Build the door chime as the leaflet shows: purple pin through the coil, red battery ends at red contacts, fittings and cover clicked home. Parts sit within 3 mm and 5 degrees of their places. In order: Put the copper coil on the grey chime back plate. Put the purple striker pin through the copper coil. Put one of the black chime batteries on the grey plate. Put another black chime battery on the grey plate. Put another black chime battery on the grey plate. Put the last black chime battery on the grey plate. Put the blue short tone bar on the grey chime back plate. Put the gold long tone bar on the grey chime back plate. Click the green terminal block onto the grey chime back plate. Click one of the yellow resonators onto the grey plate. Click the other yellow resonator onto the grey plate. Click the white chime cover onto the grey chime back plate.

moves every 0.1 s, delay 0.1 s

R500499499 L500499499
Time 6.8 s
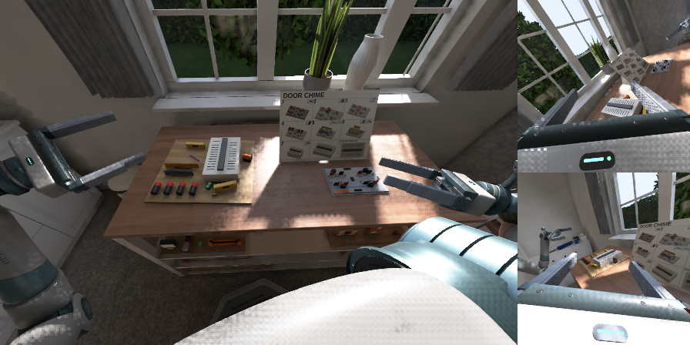C550 R582586324414507550548538579128e622631224 L420568337570507571564537433128e384636247 E479550

R500496499 L500496499
R500490499e501491500 L500490499e500491500
R500480499e501482500 L500480499e500482500
R500472499e501474501 L500472498e499474501
R500468498e502472501 L500468498e498471502
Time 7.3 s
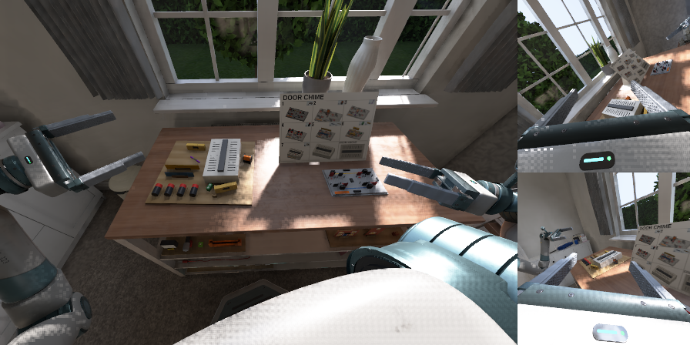C550 R582585324414507550548538579128e623631225 L420567337570507571564537433128e383637248 E479550

R500469498e502472501 L500469498e498471502
R500474499e499474500 L500473499e501474500
R500482499e496479498 L500482499e504480497
hold
hold
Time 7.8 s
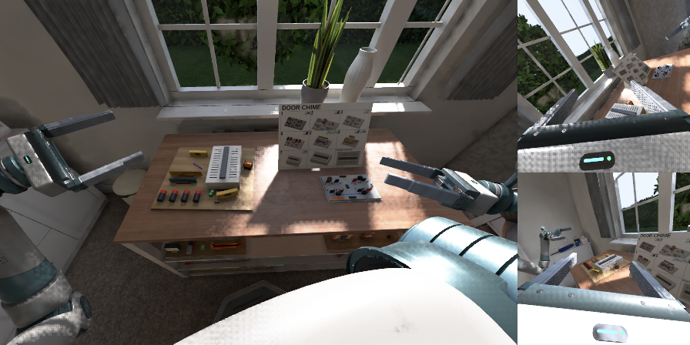C550 R582586324414507550548538579128e622631224 L420568337570507571564537433128e384636247 E479550

hold
hold
hold
B500497494
B499491482
B499484469
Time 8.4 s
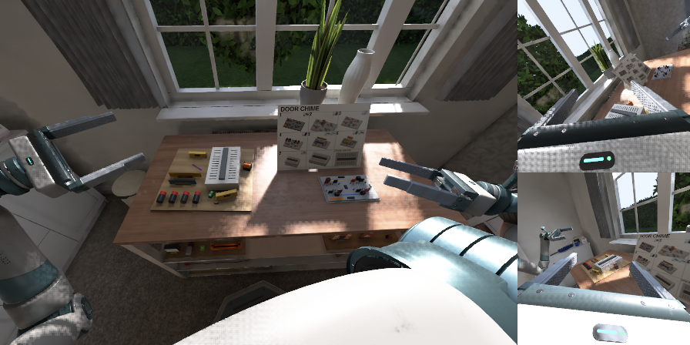C550 R582586324414507550548538579128e623631225 L421569337570507571564537433128e385636247 E479550

B499478458
R503501500 B498472447
B497468438
B496465431
B496462426
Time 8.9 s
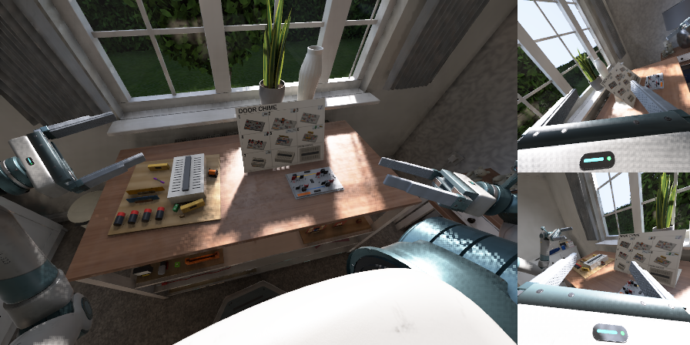C550 R582586324414507550548538579128e620631227 L421568337570507571564537433128e381636243 E479550

B495460422
B495460421
B495461423
B496463427
B497466432
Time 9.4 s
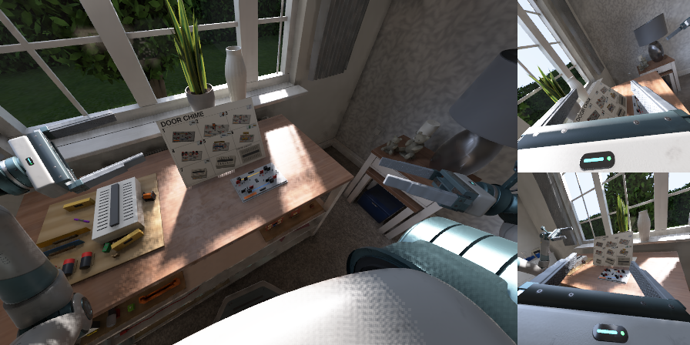C550 R582586324413507550548538579128e620631226 L420568337570507571564537433128e381636243 E479550

B497469440
B498474450
B498480461
B499487473
B500493486
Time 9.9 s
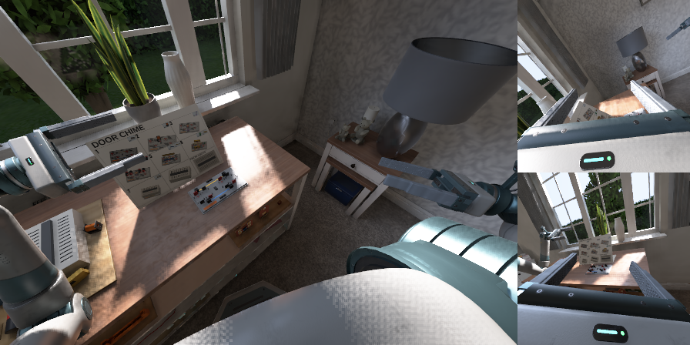C550 R581586324413507550548538579128e621631225 L420568337570507571564537433128e382636246 E479550

hold
hold
hold
hold
hold
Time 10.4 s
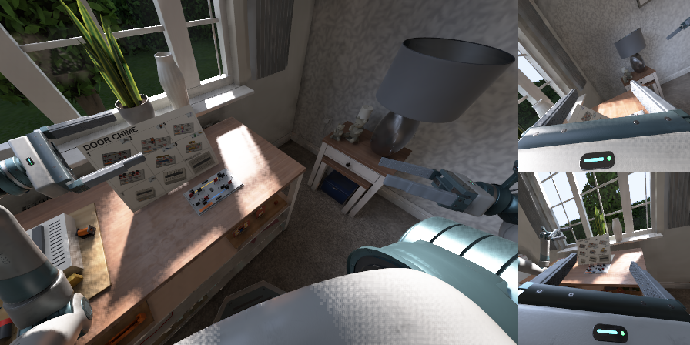C550 R582586324414507550548538579128e622631224 L420568337570507571564537433128e384636247 E479550

hold
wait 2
E509500
E533500
E566500
E599500
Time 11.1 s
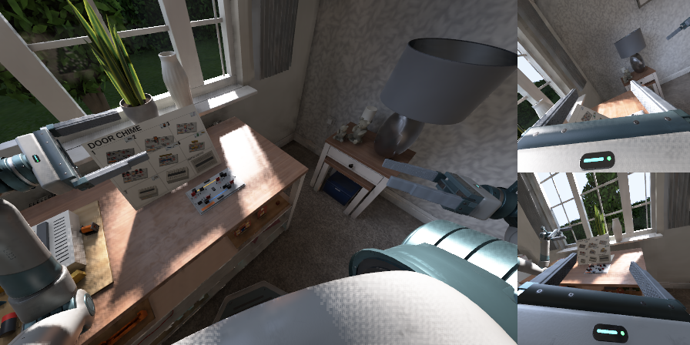C550 R588586318417507556554538575128e621631216 L428568342575507566559537428128e385636255 E483550

E623500
E632500
E625500
E603500
E569500
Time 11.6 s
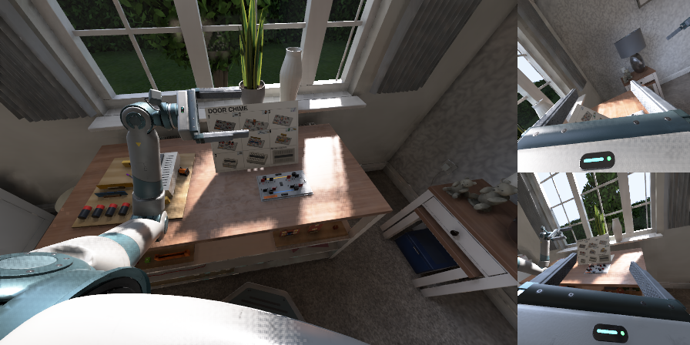C550 R623586250466507594588538529128e590631147 L508568363599507509506537407128e422636319 E519550

hold
hold
hold
hold
hold
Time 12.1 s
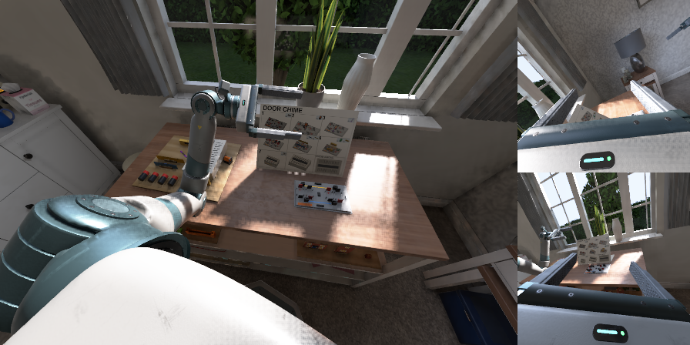C550 R625586228483507598591538513128e573631133 L532568360599507491489537408128e439636331 E530550

hold
L494504503497499503460
L488510507494498508460
L477520515487496515460
L467529522482494521460
L458537528478490526500
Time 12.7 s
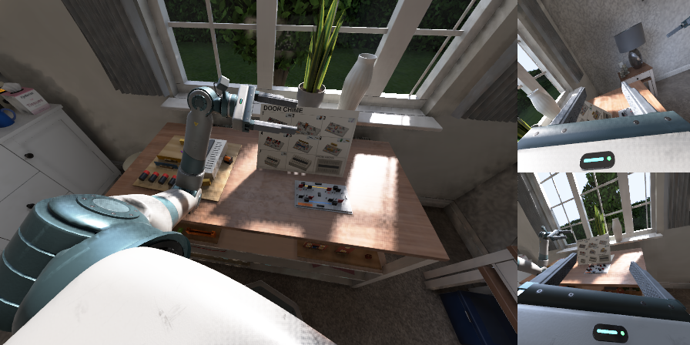C550 R625586228483507598591538513128e573631133 L526574364598520493488524404055e431632334 E530550

L453542531477487528500e452469515
L451545533477484529500e455469512
L451546533477481529500e459469510
L450547533479478529500e462470508
L450548533480476529500e464470507
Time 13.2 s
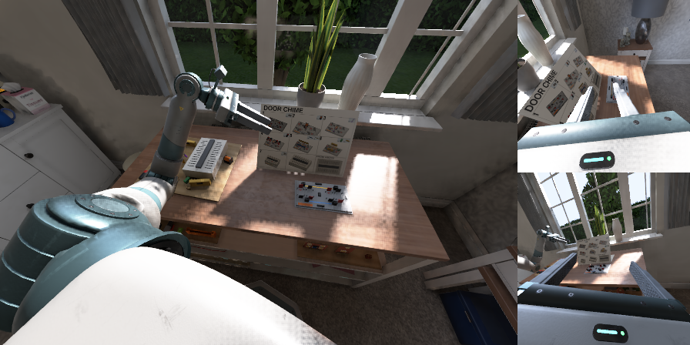C550 R625586228483507598591538513128e573631133 L506593378582557501509489401048e412620339 E530550

L449549532483475528500e458464505
L449549532485473527500e461465503
L448550532487471525500e467470501
L449550532489470524500e471470501
L449550532492469523500e477476501
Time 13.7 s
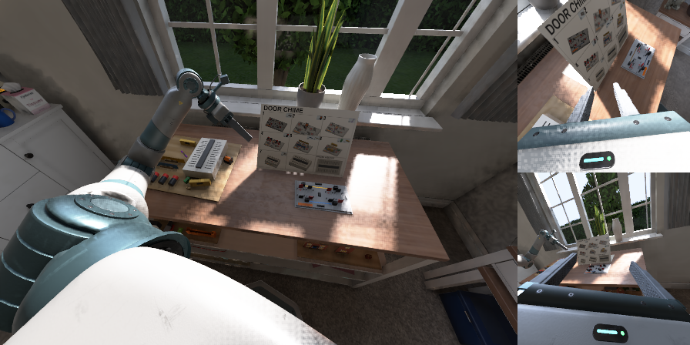C550 R625586228483507598591538513128e573631133 L483617394549586512557479420048e397607340 E530550

L450549531494469523500
L452547529497469521500
L455544527499471519500
L465535521501477515500
L475525515501484510500
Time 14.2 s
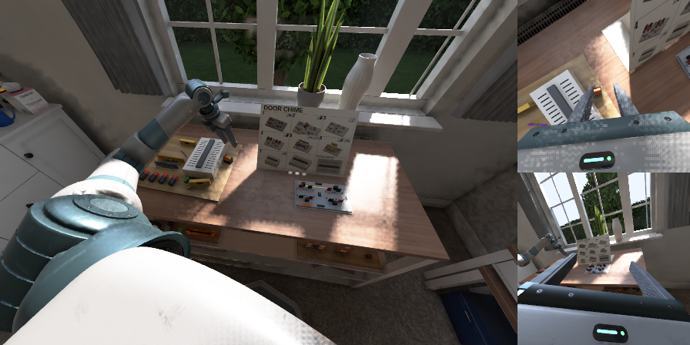C550 R625586228483507598591538513128e574631132 L465635405516596522587496451048e394603340 E530550

L487513508501491506500
L494505503
hold
hold
hold
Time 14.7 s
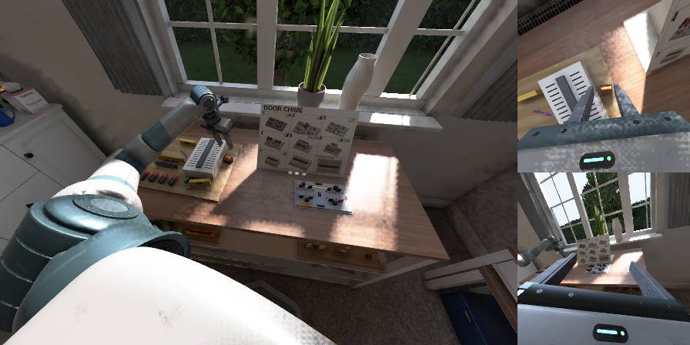C550 R625586228483507598591538513128e574631133 L463638407511597523590500455048e394603340 E530550

hold
hold
L500498498
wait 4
L503507498500503500500
L505517497500505500500
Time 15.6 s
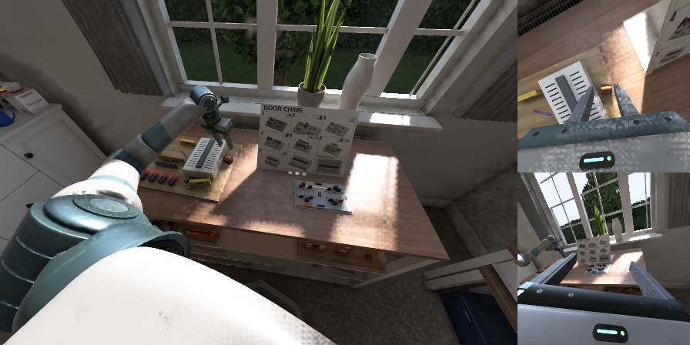C550 R625586228483507598591538513128e574631133 L463638406512597523589500455048e394603340 E530550

L505528497500505500500
L503533498501504500500
L501535498e500515488
L500534499e501515489
L500527499e502513491
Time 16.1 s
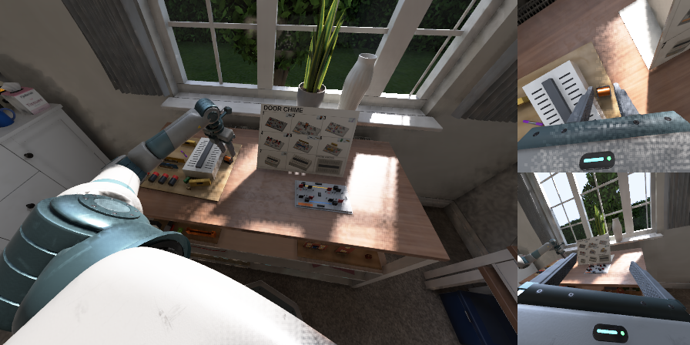C550 R625586228483507598591538513128e574631133 L464653406513597523587500450048e394608337 E530550

L500519499
L500510499
L500504499500500500500
hold
L500499499500500500460
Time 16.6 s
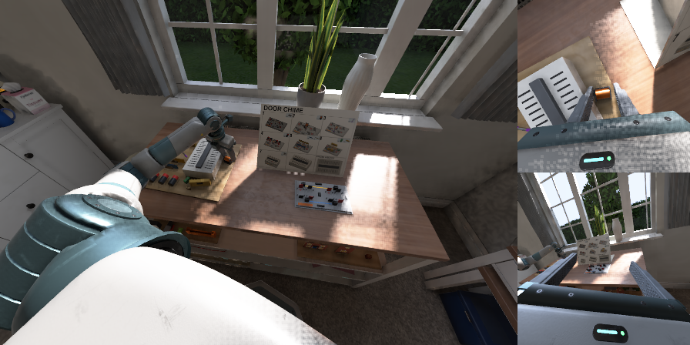C550 R625586228483507598591538513128e574631133 L464657406513597523587500450048e395611335 E530550

L499499499500500500460
L499499499500500500460
L499499499500500500490
L500498500500500500490
L500494500500500500490
L500488500
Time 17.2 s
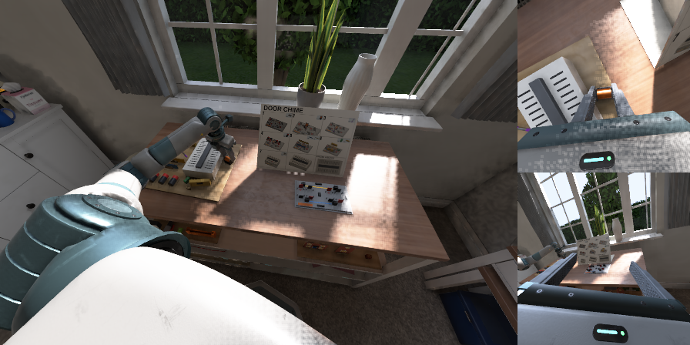C550 R625586228483507598591538513128e574631133 L464657406513597522587500450037e395611335 E530550

L500479499
L499473499
L500472499
L500476499
L500485499
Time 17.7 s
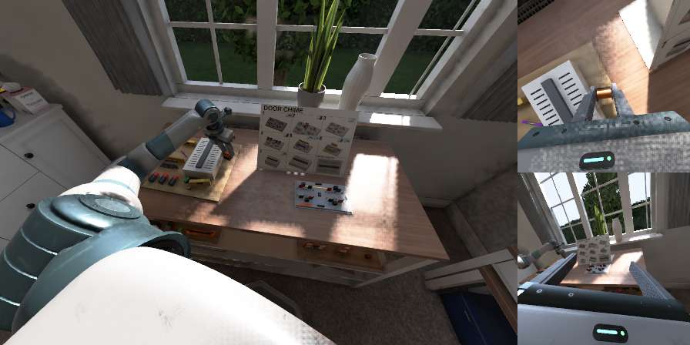C550 R625586228483507598591538513128e573631133 L464647406513597523587500450037e394607338 E530550

hold
hold
hold
L506498496500502500500
L514497492500505500500
L528495485499509501500
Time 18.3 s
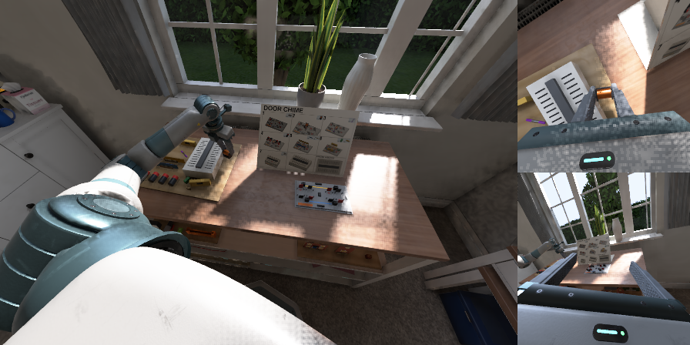C550 R625586228483507598591538513128e574631133 L465646405513597522586500449037e395607339 E530550

L540493479499513501500
L552492475499516501500e529503517
L557493471499518501500e531499520
L560493470498519501500e531494522
L560494469498520501500e533492523
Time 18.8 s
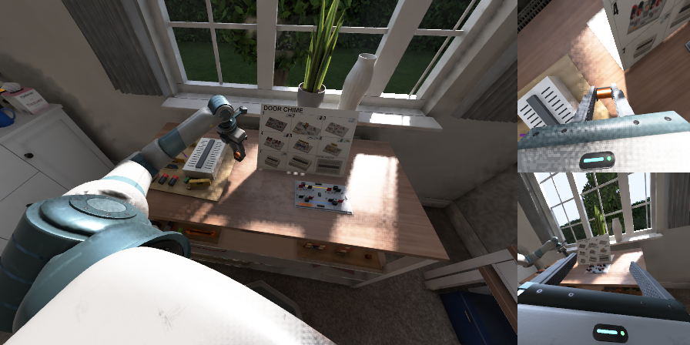C550 R625586228483507598591538513128e573631133 L487643395515597518572501431037e406607345 E530550

L560495469498520500500
L560496469499520500500e539497519
L560497469499520500500e540496518
L560498469499520499500e543497516
L560499469499520499500
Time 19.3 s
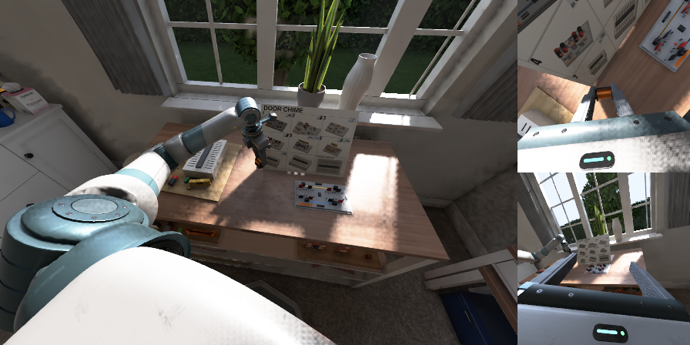C550 R625586227483507598591538513128e573631133 L509642383518598511551500414037e423605354 E530550

L560500469499520499500
L560501469500520499500
L560502469500519498500
L560504470500519498500
L560504470500519498500
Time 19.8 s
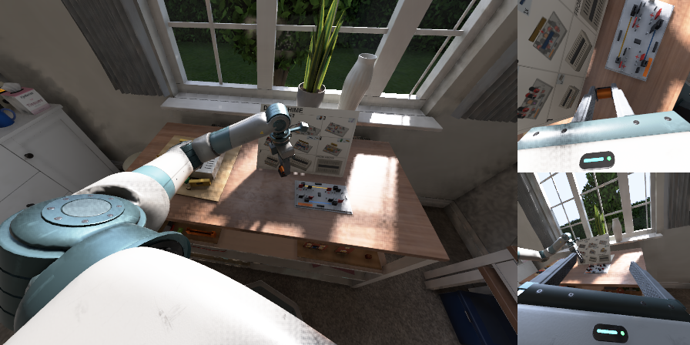C550 R625586227483507598591538513128e573631133 L535643371522598505525499403037e444607357 E530550

L560505470501520498500
L559506470501519497500
L556507471501518497500e549505493
L551506473500517497500
L541505478500514497500
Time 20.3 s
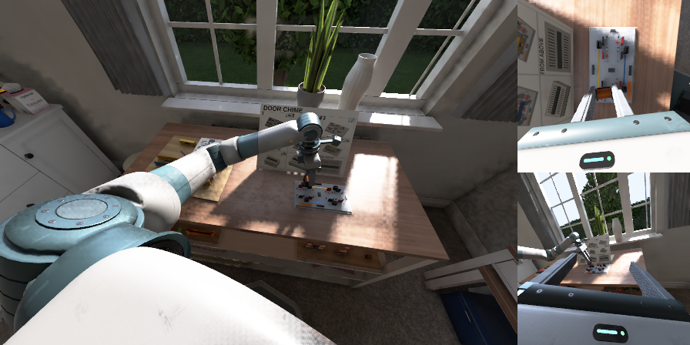C550 R625586227483507598591538513128e573631133 L560646358525597499497499400037e465609355 E530550

L529504485500510498500
L515502492
hold
L501498498
hold
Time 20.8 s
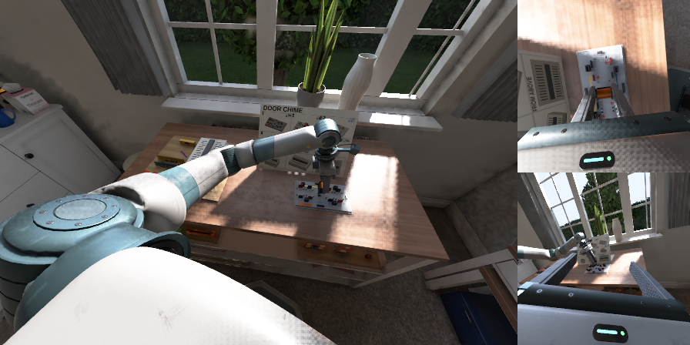C550 R624586227483507598591538513128e573631133 L570648353526596496486499401037e471609354 E530550

hold
L499499500
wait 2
L498499501
L497499501
hold
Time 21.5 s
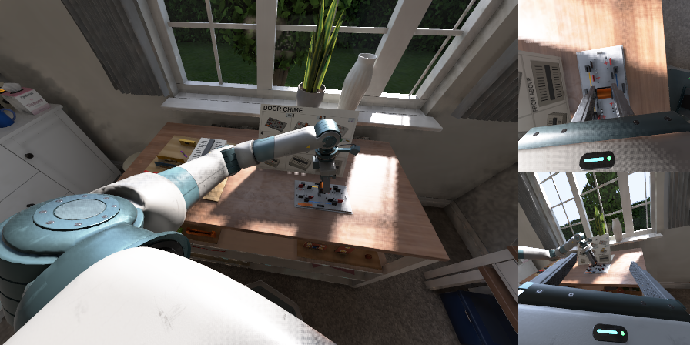C550 R624586227483507598591538513128e573631133 L570648354526596496486499401037e471609354 E530550

hold
L499499499
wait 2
L499506499501500500500
L499512499
L499518498
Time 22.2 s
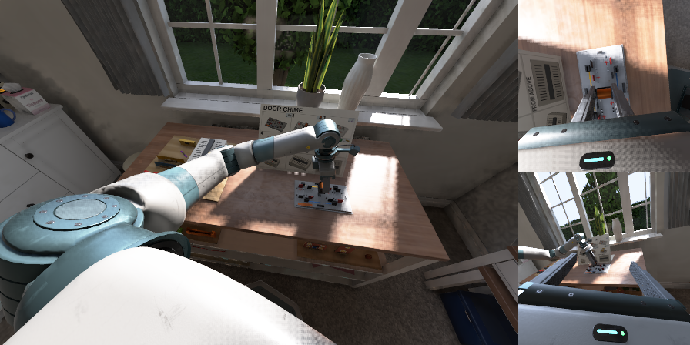C550 R624586227483507598591538513128e573631133 L570649353526597496486500401037e471609353 E530550

L499518499
L499514499
L499508500
L499503500
L498503500
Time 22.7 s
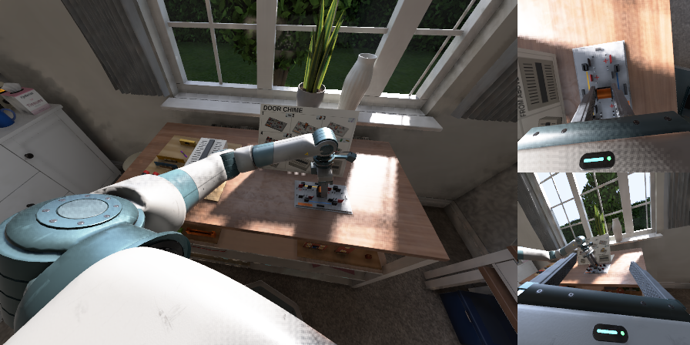C550 R624586227483507598591538513128e573631133 L570655353526597496486500401037e470612352 E530550

L498506500
L499509500
L499508499
hold
hold
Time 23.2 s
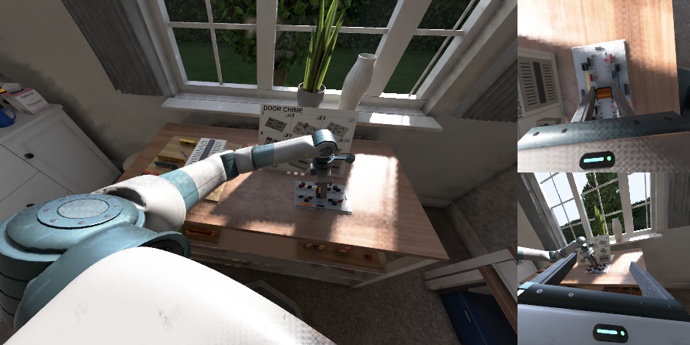C550 R625586228483507598591538513128e573631133 L570657354526597497486500401037e470612352 E530550

L498501499
L498498499
L498497499
hold
hold
L499497499500500500515
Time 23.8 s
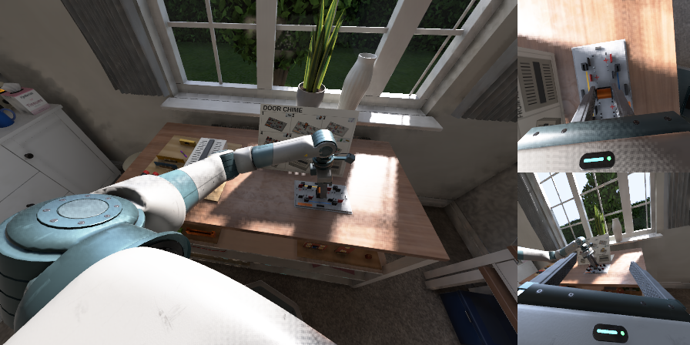C550 R624586227483507598591538513128e573631132 L569657353526597497486500401037e469612352 E530550

L499497499500500500513
hold
L499499500
L499498500
L499492500
L498483500
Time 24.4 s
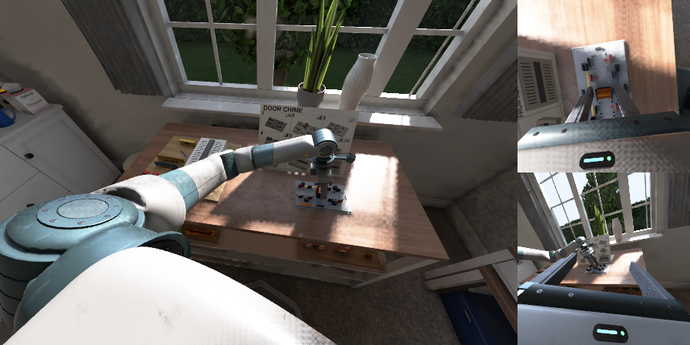C550 R624586227483507598591538513128e573631133 L569656353526597496486500401050e470612352 E530550

L491472503499497500500
L481465506498493501500e492490508
L464468512496485502500
L448476518495479503500e461490512
L437484522494475504500e448486514
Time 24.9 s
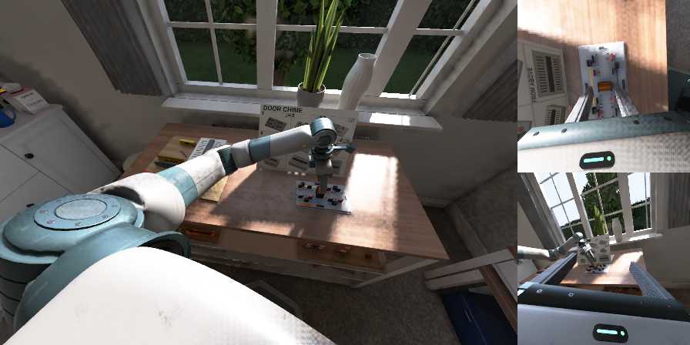C550 R624586227483507598591538513128e573631133 L562645356525597497497498400050e463608356 E530550

L433486524494473504478e443484513
L433487523494472504500e441477512
L433487523494472504500e441478508
L433487523494472504500
L432488523494472504500
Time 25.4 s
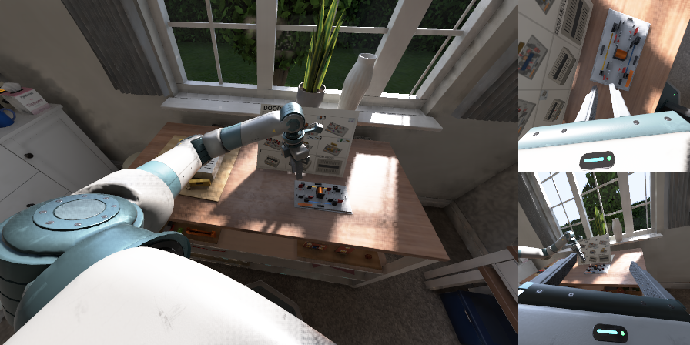C550 R625586227483507598591538513128e573631133 L532639367521598498540490409028e439600360 E530550

L432490523494472504500
L432492523495472504500
L432494523495472505500
L432495523496472505500
L432497523496472504500
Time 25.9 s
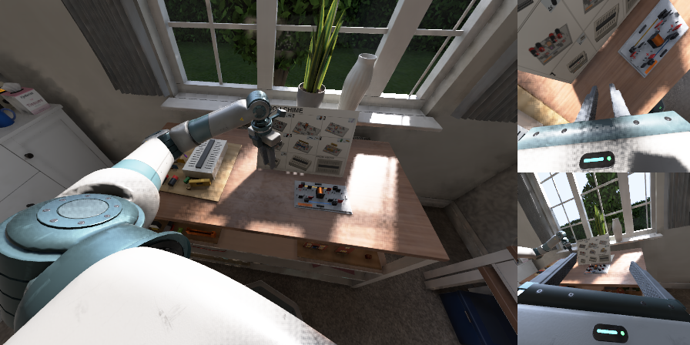C550 R625586227483507598591538513128e573631133 L504635377516599498574487434028e416595357 E530550

L432498523496472504500
L432499524496472504500
L432500524497471504500
L432502523497471504500
L433502523498471504500
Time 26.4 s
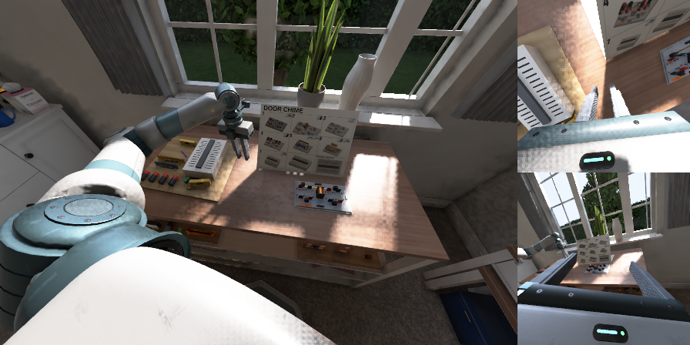C550 R625586227483507598591538513128e573631133 L479636386512599498593488466028e395588349 E530550

L432503523498472504500
L433503523498472504500
L432504523498471504500
L432505523499471504500
L433505524499471504500
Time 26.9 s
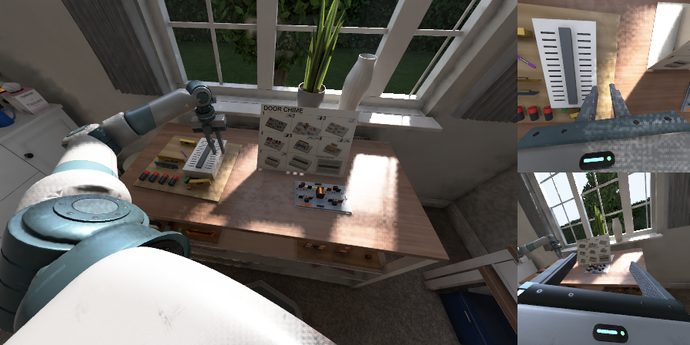C550 R625586228483507598591538513128e573631133 L451637396507600499599493508028e381580341 E530550

L433506523499472504500
L433506523500472504500
L433507522500472504500
L437507522501473503500
L442507519500475503500
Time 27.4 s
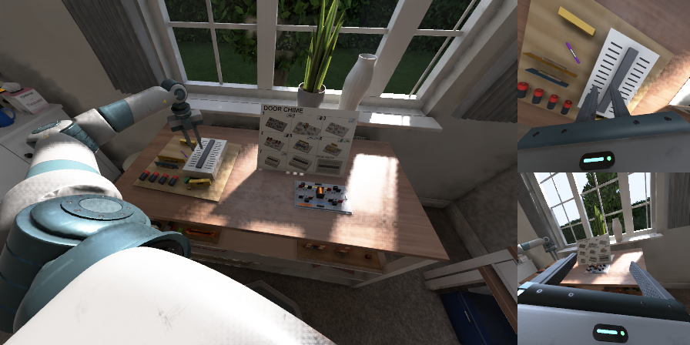C550 R625586228483507598591538513128e574631133 L420641408503600499586498551028e374574336 E530550

L453505516501480503500
L465503511501485503500
L479501506501491502500
L490500502
hold
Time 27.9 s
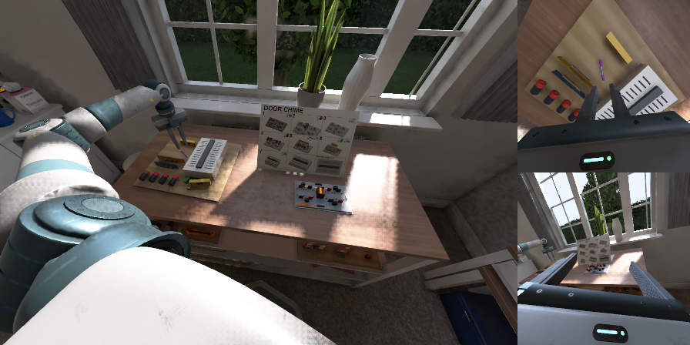C550 R625586228483507598591538513128e574631133 L406643413500600500573500568028e373572335 E530550

hold
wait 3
L501498499
L502498498
hold
hold
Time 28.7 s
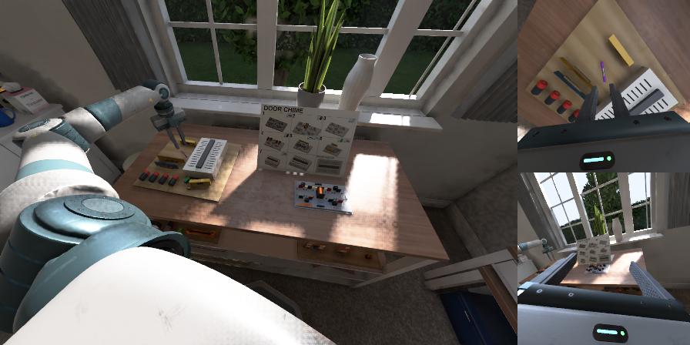C550 R625586228483507598591538513128e574631133 L406643413500600500573500568028e372572335 E530550

hold
L501506499
L502515499
L503530499
L503539498
L502541498
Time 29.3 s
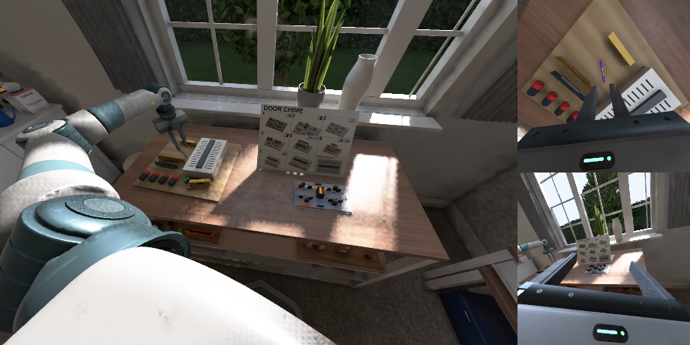C550 R625586228483507598591538513128e574631133 L407651412500600500573500568028e374576335 E530550

L501536498
L500526499
L500517499
hold
hold
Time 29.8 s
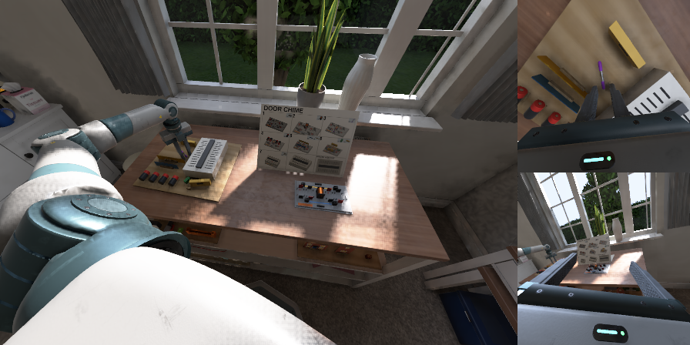C550 R625586228483507598591538513128e574631133 L407662412500600500573500568028e375580335 E530550

L500500499
hold
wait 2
L500499499500500500472
hold
hold
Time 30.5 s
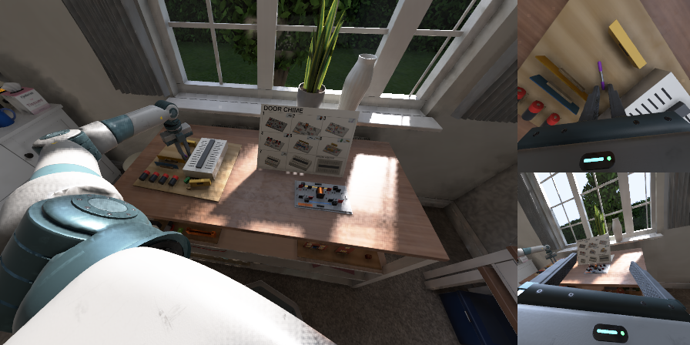C550 R625586228483507598591538513128e574631133 L407662412500600500573500568006e375580335 E530550

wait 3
L500495499
L500489499
L500479499
L500472499
L500471499
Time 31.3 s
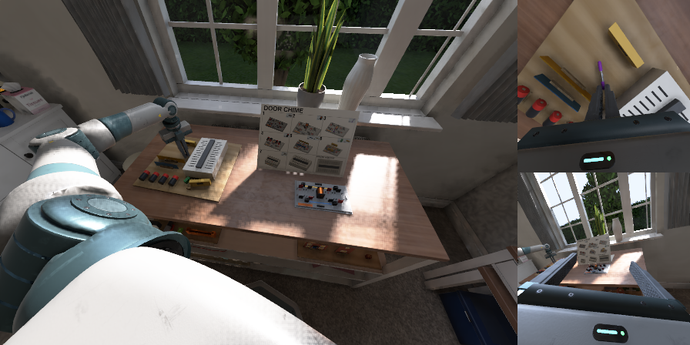C550 R625586228483507598591538513128e574631133 L407657412500600500573500568006e374578335 E530550

L500476499
L500485499
L500492499
hold
hold
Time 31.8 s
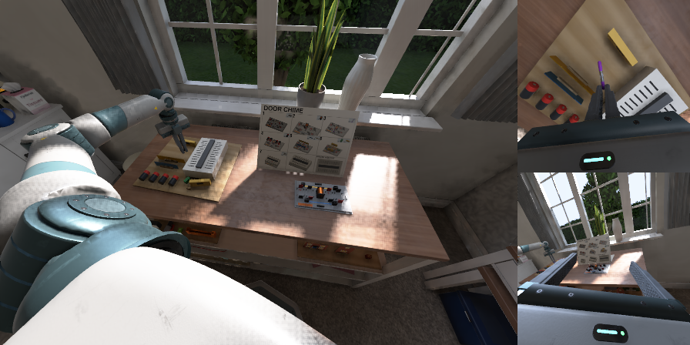C550 R625586228483507598591538513128e574631133 L407651412500600500573500568006e373575335 E530550

hold
L501491498
L504483497
L514473492500502500500
L526468485500504500500
L541471478500507500500
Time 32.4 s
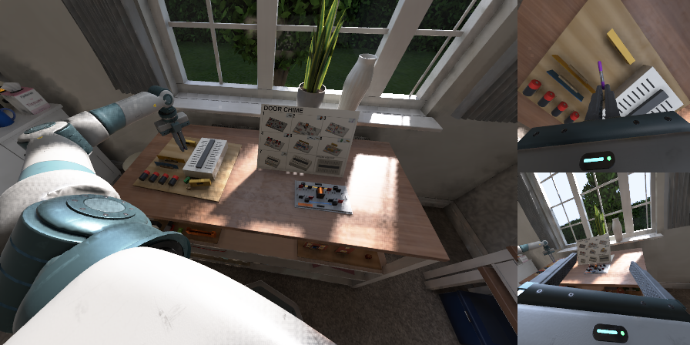C550 R625586228483507598591538513128e574631133 L410646411500600500574500567006e373573335 E530550

L552478472500508500500
L559484468499510500500
L561487467499510500500
L561487467499510499500
L562487467499510499500
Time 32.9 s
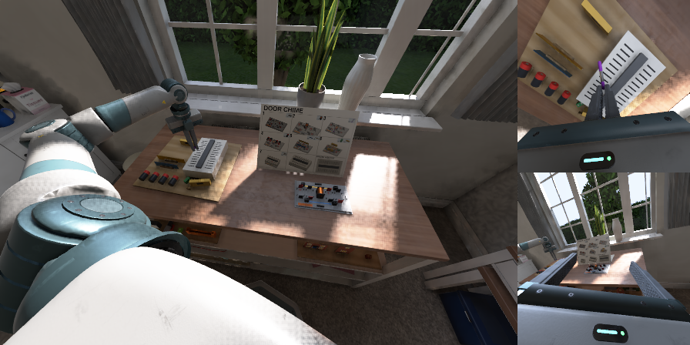C550 R625586228483507598591538513128e574631133 L432637400499600501582500557006e376575337 E530550

L562487466499510499500
L562488466499510500500
L562490467500510500500e531516522
L562491467500510500500e533510524
L562493467500510499500e534503525
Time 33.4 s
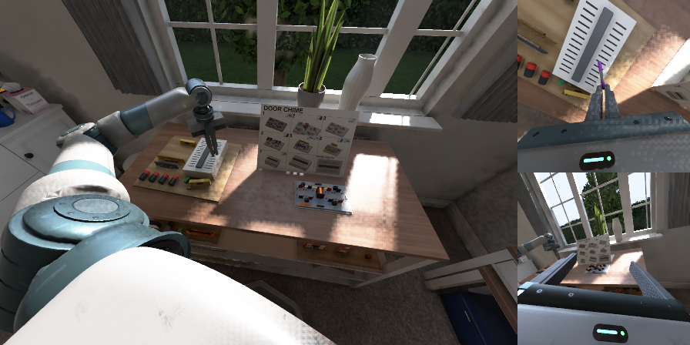C550 R625586228483507598591538513128e574631133 L458633386499600501589500545006e387582346 E530550

L563494466499510499500e538499527
L562497466499510499500e542499527
L562499467499511500500e545496528
L562501467500511500500e548495527
L562503467500510500500e552495526
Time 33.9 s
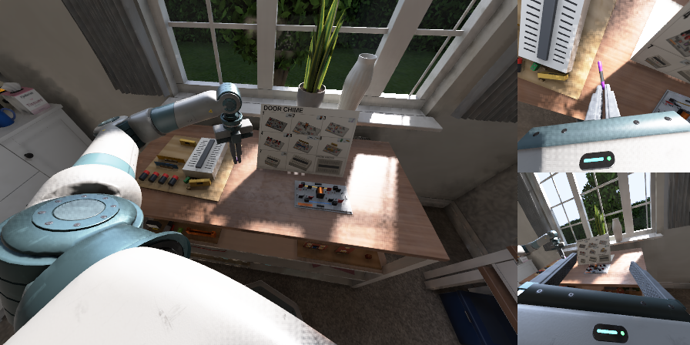C550 R625586228483507598591538513128e573631133 L484631372499600500595501531006e405581357 E530550

L562505467500510499500e554496523
L561507467500510499500e557496521
L561508467500510499500
L561510467500510499500
L561513468499510499500e565512508
